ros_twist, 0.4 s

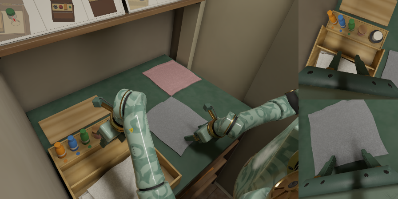R 374 -84 824, 58 -3 -82, -2 -100 2, 79. L 491 250 949, 35 18 -92, 15 -98 -14, 42. Base. Camera 135 416 1495, 53 -50 -69, -66 -75 4

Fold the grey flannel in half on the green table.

right_twist: {linear: {x: 0.050, y: -0.054, z: 0.062}, angular: {x: 0.31, y: 0.48, z: -0.79}}
right_gripper: {position: 0.045}
left_twist: {linear: {x: -0.016, y: -0.175, z: -0.060}, angular: {x: -0.65, y: 0.14, z: 0.97}}
left_gripper: {position: 0.045}
cmd_vel: {linear: {x: 0.000, y: 0.000}, angular: {z: 0.000}}
